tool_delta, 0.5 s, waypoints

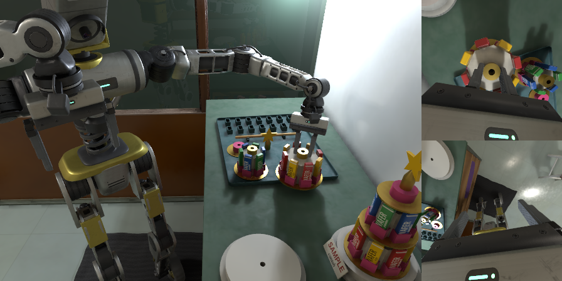R -244 305 438, 0 100 0, -82 0 -57, 110. L 289 559 774, -12 96 -24, -90 0 45, 34. Base. Camera 1525, -1 55 84, 100 2 0

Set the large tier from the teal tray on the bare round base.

R500500500 L690504547499501504495 B500500500
